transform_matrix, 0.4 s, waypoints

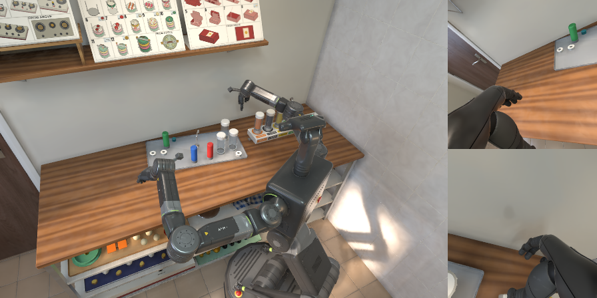R 634 -506 1053, -1 0 -100, 63 -77 0, 62, tips 15 8 124, 24 86 126, 6 86 126, -10 41 66, -22 39 59. L 513 343 1107, -1 0 -100, -100 0 1, 96, tips 15 12 123, 21 -106 124, 4 -106 125, -13 -107 122, -28 -104 102. Base. Camera -185 804 2064, 43 -60 -68, -79 -61 4
right matrix: 0.775 0.632 -0.006 0.634 0.632 -0.775 -0.002 -0.506 -0.006 -0.003 -1.000 1.053; gripper: 0.062; thumb: 0.015 0.008 0.124; index: 0.024 0.086 0.126; middle: 0.006 0.086 0.126; ring: -0.010 0.041 0.066; little: -0.022 0.039 0.059
left matrix: 0.002 -1.000 -0.005 0.513 -1.000 -0.002 -0.002 0.343 0.002 0.005 -1.000 1.107; gripper: 0.096; thumb: 0.015 0.012 0.123; index: 0.021 -0.106 0.124; middle: 0.004 -0.106 0.125; ring: -0.013 -0.107 0.122; little: -0.028 -0.104 0.102
base: 0.000 0.000 0.000

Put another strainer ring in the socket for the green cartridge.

right matrix: 0.776 0.631 -0.004 0.632 0.631 -0.776 0.000 -0.507 -0.003 -0.003 -1.000 1.054; gripper: 0.063
left matrix: 0.001 -1.000 -0.003 0.511 -1.000 -0.001 -0.001 0.342 0.001 0.003 -1.000 1.108
base: 0.036 0.081 0.092
